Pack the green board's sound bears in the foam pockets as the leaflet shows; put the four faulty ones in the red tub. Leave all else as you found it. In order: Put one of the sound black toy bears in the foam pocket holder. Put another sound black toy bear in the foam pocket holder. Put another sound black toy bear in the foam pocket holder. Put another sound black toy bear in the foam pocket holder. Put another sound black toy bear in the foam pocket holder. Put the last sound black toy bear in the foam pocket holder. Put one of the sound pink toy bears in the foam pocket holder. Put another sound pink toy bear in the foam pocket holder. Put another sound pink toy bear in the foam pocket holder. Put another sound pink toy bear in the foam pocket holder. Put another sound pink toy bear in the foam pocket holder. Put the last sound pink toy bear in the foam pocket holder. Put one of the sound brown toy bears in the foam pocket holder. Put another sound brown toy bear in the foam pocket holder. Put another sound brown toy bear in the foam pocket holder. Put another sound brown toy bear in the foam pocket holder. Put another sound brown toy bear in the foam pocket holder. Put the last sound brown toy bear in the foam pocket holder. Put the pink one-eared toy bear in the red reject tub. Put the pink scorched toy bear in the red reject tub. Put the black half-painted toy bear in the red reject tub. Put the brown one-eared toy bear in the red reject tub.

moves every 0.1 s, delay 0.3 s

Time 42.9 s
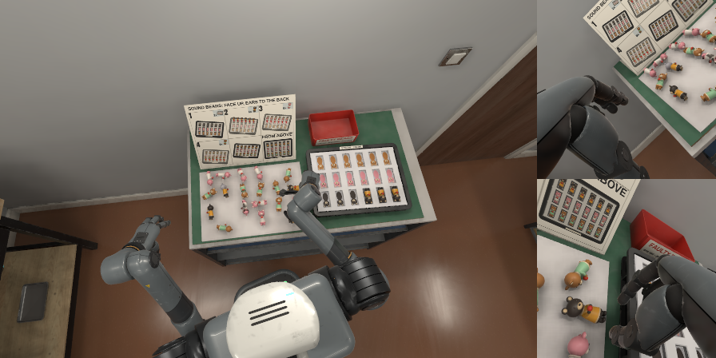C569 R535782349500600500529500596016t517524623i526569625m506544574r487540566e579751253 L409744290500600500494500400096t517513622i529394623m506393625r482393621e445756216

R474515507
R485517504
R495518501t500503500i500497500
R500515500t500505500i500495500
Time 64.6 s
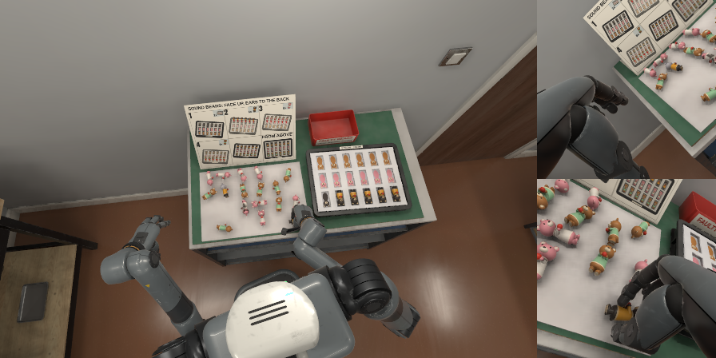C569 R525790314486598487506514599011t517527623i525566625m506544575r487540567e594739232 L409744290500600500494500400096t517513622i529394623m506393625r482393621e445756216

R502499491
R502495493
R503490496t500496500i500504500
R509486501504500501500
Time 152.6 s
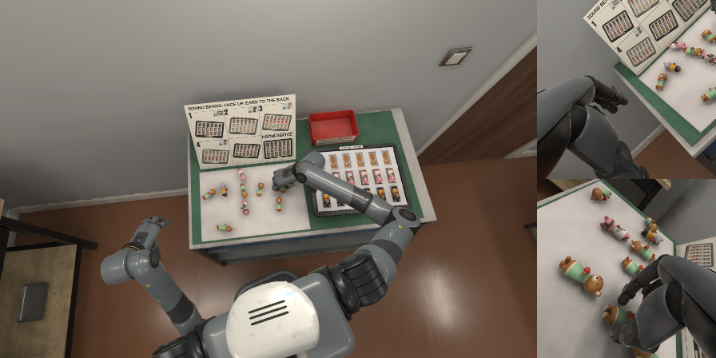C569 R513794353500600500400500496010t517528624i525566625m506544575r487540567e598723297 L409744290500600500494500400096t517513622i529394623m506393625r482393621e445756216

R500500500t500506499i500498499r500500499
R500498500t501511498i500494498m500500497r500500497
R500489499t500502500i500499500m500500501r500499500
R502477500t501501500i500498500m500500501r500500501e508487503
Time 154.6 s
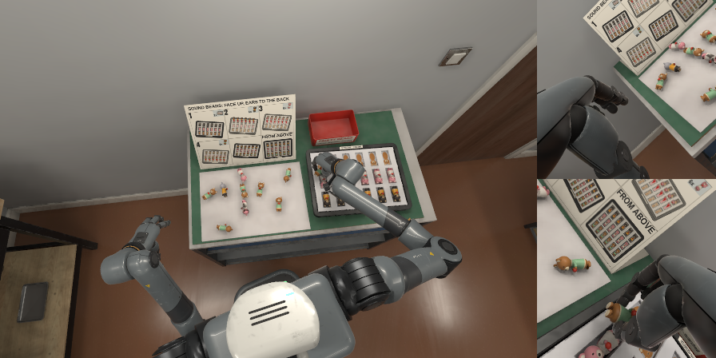C569 R553777365500600500459500591007t516530623i525563625m506544564r487541557e616716271 L409744290500600500494500400096t517513622i529394623m506393625r482393621e445756216

R527501508500528499500
R526500508500528499500
R526500508499529499500
R526500508499529499500
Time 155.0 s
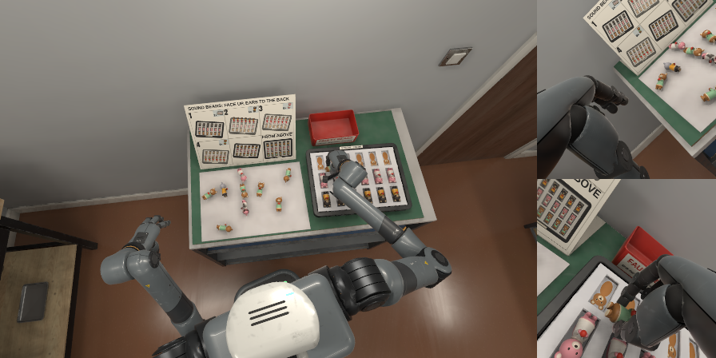C569 R565776368499600500500500600007t516530624i525563625m506545563r486543556e612724266 L409744290500600500494500400096t517513622i529394623m506393625r482393621e445756216

R526499509500528500500
R526500509500528500500
R526500508499528499500e488510514
R526500508499528499500e488508516
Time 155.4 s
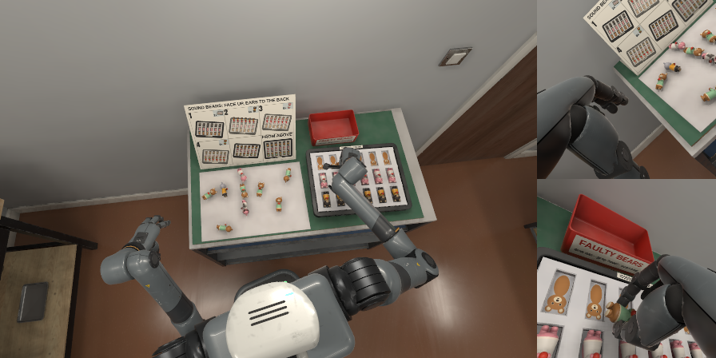C569 R576776372499600500541500591007t516530624i525563625m506545563r486543556e606731267 L409744290500600500494500400096t517513622i529394623m506393625r482393621e445756216

R526500508500528499500e487508517
R526499508500528499500e486507519
R526499508499528500500e485505521
R526500509499529500500e484503523
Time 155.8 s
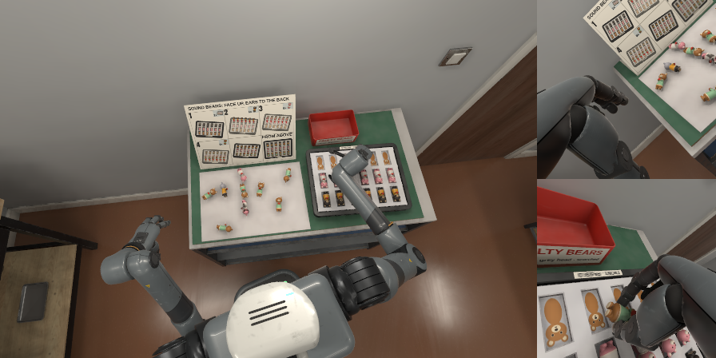C569 R588776375500600500575500566007t516530624i525563625m506545563r486543556e601735273 L409744290500600500494500400096t517513622i529394623m506393625r482393621e445756216

R526500509500528499500
R527499509500528499500
R531499509500528500500
R535499510500527500500
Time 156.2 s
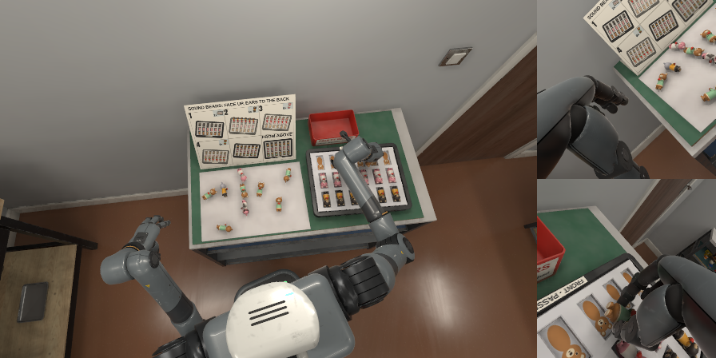C569 R599776378500600500595500530007t516530624i525563625m506545563r486543556e595736282 L409744290500600500494500400096t517513622i529394623m506393625r482393621e445756216

R541501513500524499500
R544504514500519499500
R536507511500511500500
R523508506
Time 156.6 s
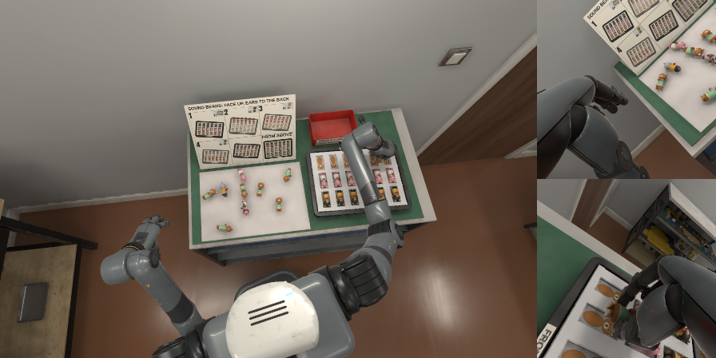C569 R614776383500600500600500490007t516530624i525563625m506545563r486543556e589733295 L409744290500600500494500400096t517513622i529394623m506393625r482393621e445756216

R511505503
hold
hold
Rt504509498
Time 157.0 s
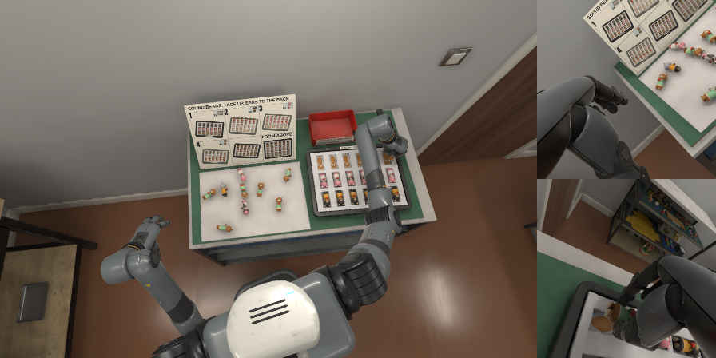C569 R625779386499600500598501480007t516530624i525563625m506545563r486543556e587729301 L409744290500600500494500400096t517513622i529394623m506393625r482393621e445756216

R499502500500500499500
R499507498500498498500
R498512497500495497500
R498515497500495497500
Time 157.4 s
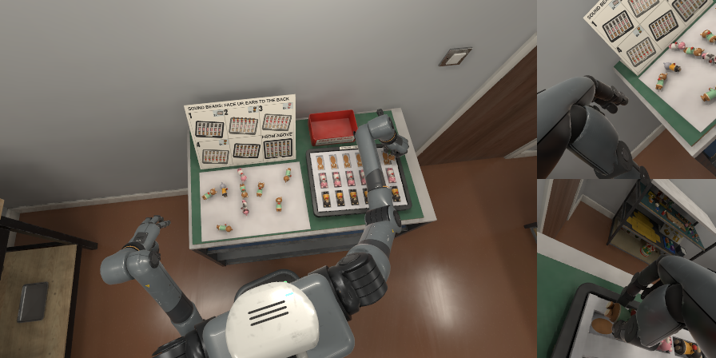C569 R625779386500600500598500480007t517530624i525563625m506545563r486543556e587729301 L409744290500600500494500400096t517513622i529394623m506393625r482393621e445756216

R499514498500496497500t501508498i499493498e503503495
R499509499t500503499i500497499
R500505500t500499500i500501500
Ri500501500
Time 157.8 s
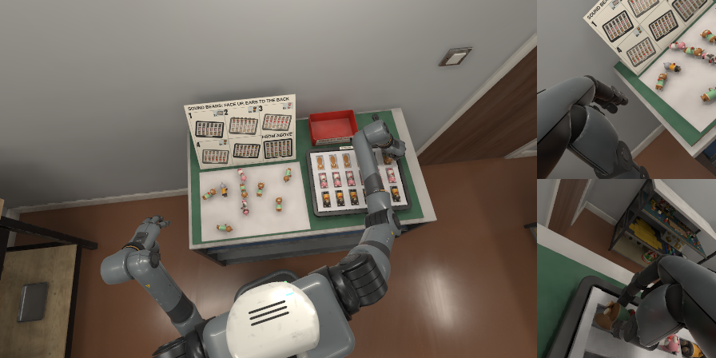C569 R625785385504600500599496487008t518530624i525563625m506545563r486543556e588731298 L409744290500600500494500400096t517513622i529394623m506393625r482393621e445756216

Rt501498500i500502500
Rt500497500i500502500
Rt500493500i500505500m500500502r500499502
Rt500491500i501506500m500499506r500498506
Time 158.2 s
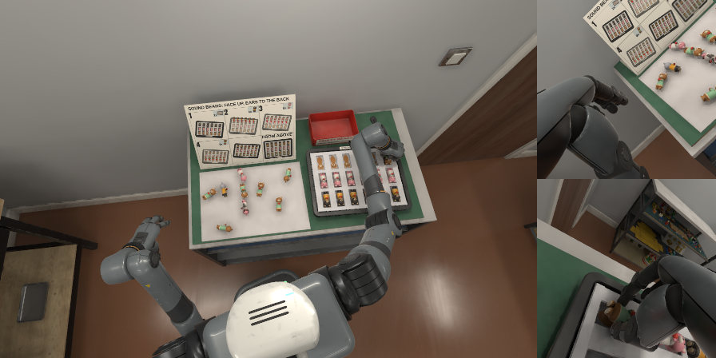C569 R625786385505600500599495487010t518528624i525565625m506545563r486543556e588731298 L409744290500600500494500400096t517513622i529394623m506393625r482393621e445756216

Rt499492500i500504500m500500506r500497506
Rt499494500m500500506r500498506
R500498500m500500505r500499505
R500489500m500499505
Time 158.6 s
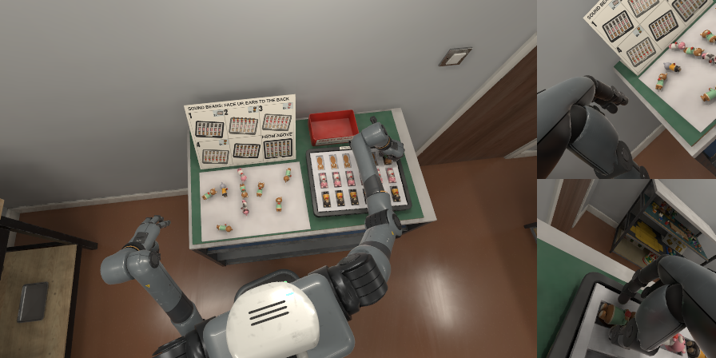C569 R625786385505600500599495487020t517521624i526571625m506544568r487541561e588731298 L409744290500600500494500400096t517513622i529394623m506393625r482393621e445756216

R496479499t500503500i500498500r500500502
R478476494500498500500t500505499i500497499
R458479490500496500500t500503500i500499500
R443489487499493500500t500502500i500499500
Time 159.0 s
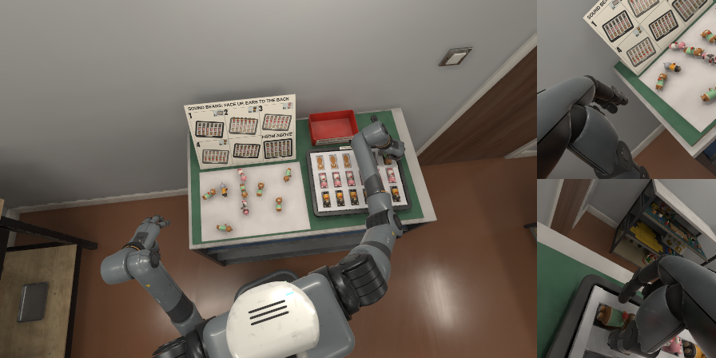C569 R624782385505600500599495487022t517518624i526571625m506544574r487540566e589731297 L409744290500600500494500400096t517513622i529394623m506393625r482393621e445756216

R436497486499488500500t501504500i500496500m500500499r500500499e494515483
R433502485499483501500t500501500i500500501m500500501r500500501e496514481
R434503484499479501500t500504499i500496499m500500499r500501500e497513481
R434503484499476501500t499500500i500502500m500500501r500500501e497511483
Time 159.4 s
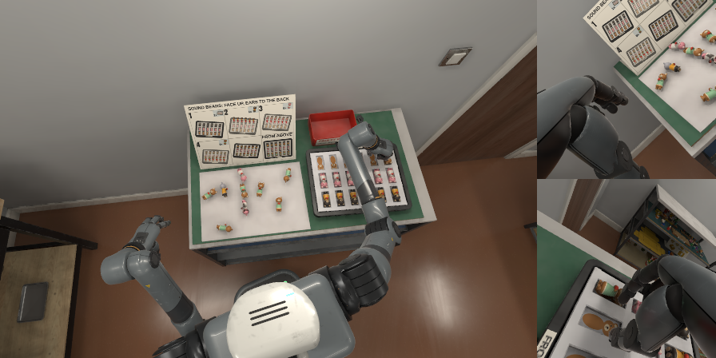C569 R602776380505600501600495499017t517523623i525568625m506544574r487540566e588737291 L409744290500600500494500400096t517513622i529394623m506393625r482393621e445756216

R434503484500474501500t500499500e497509486
R433503485499474501500e497507489
R433503485499474501500e496505493
R433502485499474502500e495504497
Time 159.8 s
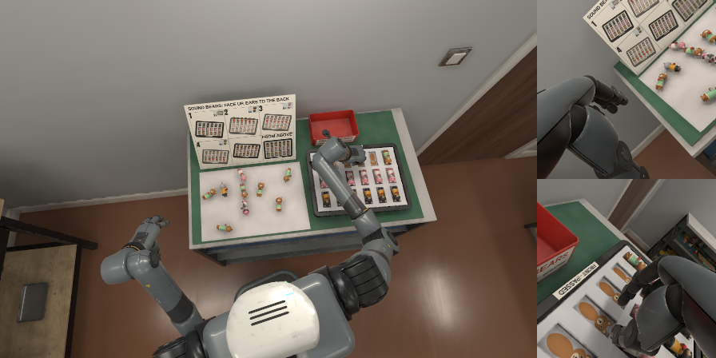C569 R574777374504600502595495532015t517524623i525568625m506543575r487540567e587741283 L409744290500600500494500400096t517513622i529394623m506393625r482393621e445756216

R434502485499474502500e494504500
R434502485499473501500e491503503
R433502485500473501500e489503506
R433502485500474501500e487502508
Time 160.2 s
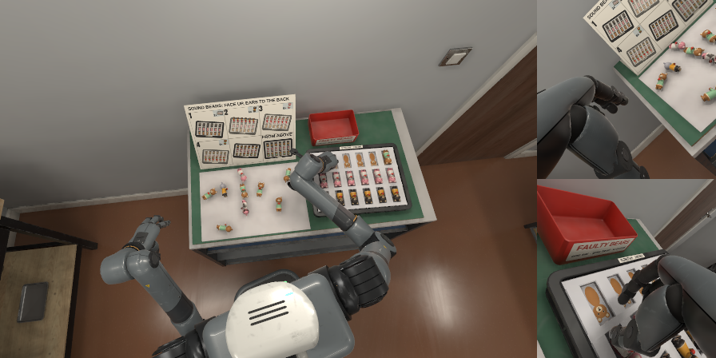C569 R546778368502600502576497565016t517523623i525569625m506543575r487540567e584743282 L409744290500600500494500400096t517513622i529394623m506393625r482393621e445756216

R434502485499474501500e485502511
R434502485499473501500e483502513
R435503485499474501500e481502514
R435502486499474501500e478500515
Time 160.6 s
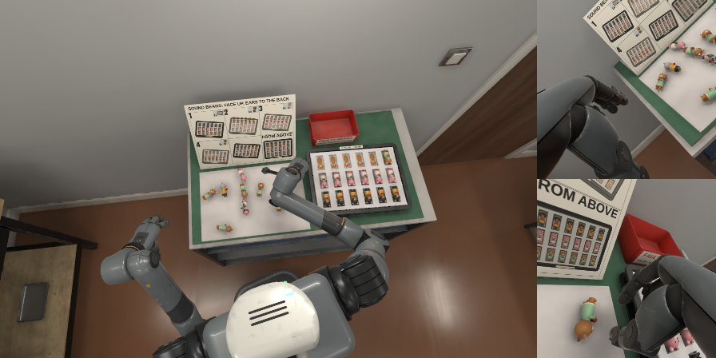C569 R518779361501600502545498589016t517523623i525569625m506543575r487540567e579744286 L409744290500600500494500400096t517513622i529394623m506393625r482393621e445756216

R434502486499474501500e475499515
R434502485499474501500e472498516
R434502485500475501500e470497516
R434502485500478501500e465497515
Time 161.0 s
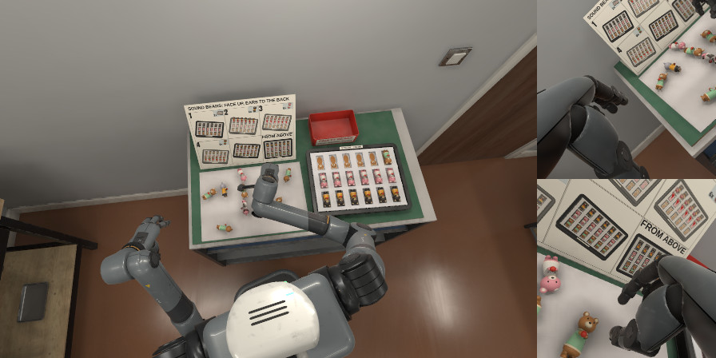C569 R490780355501600501508499600016t517523623i525569625m506543575r487540567e569745292 L409744290500600500494500400096t517513622i529394623m506393625r482393621e445756216

R435502486499482501500e459496513
R438502487499487501500e456495510
R445501488500492501500e458494506
R458501490500496501500
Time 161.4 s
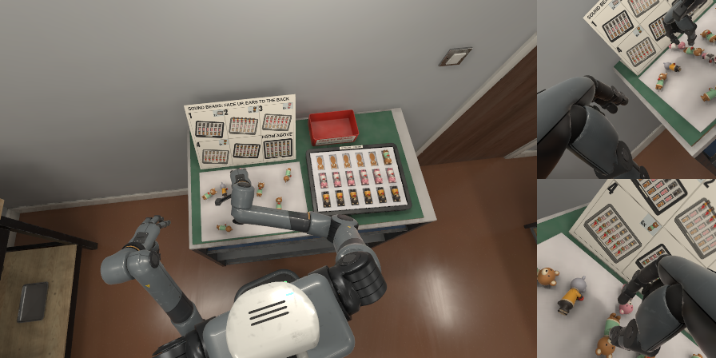C569 R462781349500600500476500597016t517523623i525569625m506543575r487540567e554743299 L409744290500600500494500400096t517513622i529394623m506393625r482393621e445756216

R473501494500498500500
R487500497
R496499500500500501500
hold
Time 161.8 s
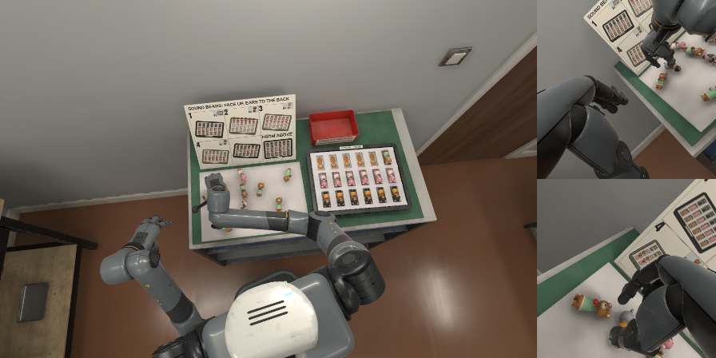C569 R443782345501600500468501595016t517523623i526569625m506543575r487540567e539741300 L409744290500600500494500400096t517513622i529394623m506393625r482393621e445756216

hold
hold
hold
R492506501e494494506
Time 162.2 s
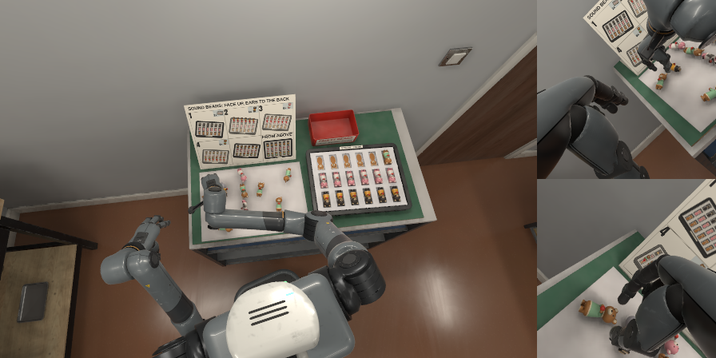C569 R442781345500600500468500595016t517523623i526569625m506543575r487540567e538741300 L409744290500600500494500400096t517513622i529394623m506393625r482393621e445756216

R484511502e487489510
R481514503e484491506
R484516502e485496500
R491519501
R497519500t500502500i500498500
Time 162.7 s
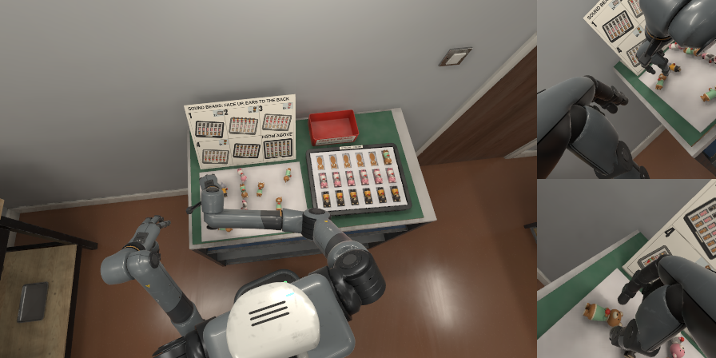C569 R438784345500600500468500595016t517523623i525569625m506543575r487540567e534738303 L409744290500600500494500400096t517513622i529394623m506393625r482393621e445756216

R501515500t500504500i500496500
R501510500i500496500
R500506500t500504500i500496500
Rt500503500i500496500
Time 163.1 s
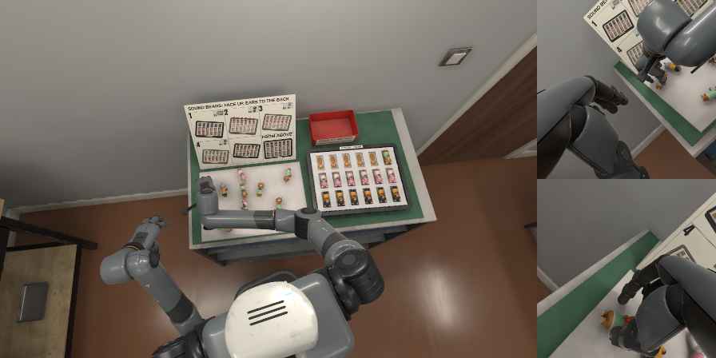C569 R434792346500600500468500595015t517524623i525568625m506543575r487540567e531738301 L409744290500600500494500400096t517513622i529394623m506393625r482393621e445756216

Rt500503500i500496500
Rt500499500i500499500
Rt501504499i500495498m500500498r500500499
Rt501508498i499492497m500500497r500500497
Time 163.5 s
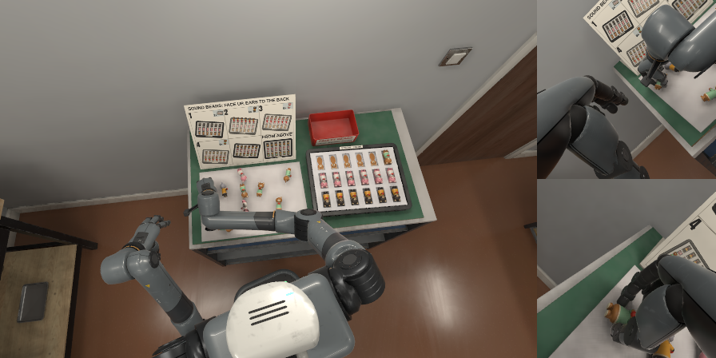C569 R434794346500600500468500595009t517528623i525563625m506543575r487540567e530738301 L409744290500600500494500400096t517513622i529394623m506393625r482393621e445756216

R500498500t501509498m500500497
R500488500t501509498i499492498m500500497r500500497
R503476500m500500497r500500497
R514464503500501500500t502509498m500500497r500500497
